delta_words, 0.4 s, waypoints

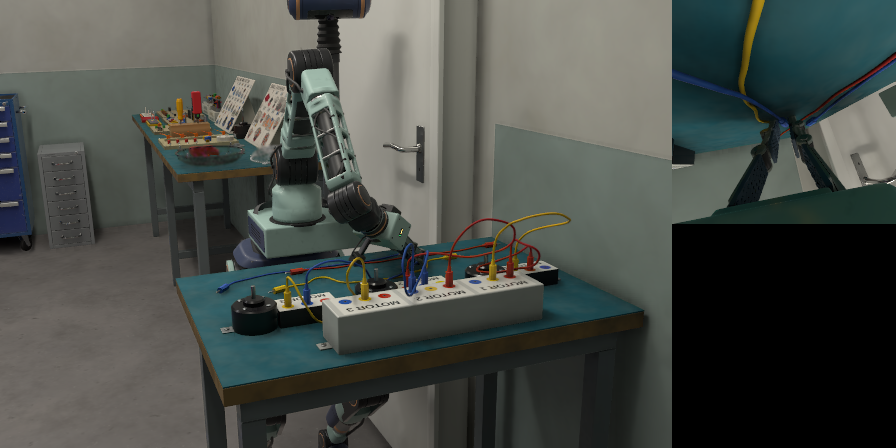R 164 490 1525, 52 59 61, -76 0 65, 17. Base. Camera 1333, -1 26 97, 100 2 0

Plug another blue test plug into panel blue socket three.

R right 0 tipaway 0 close 17 B500500500
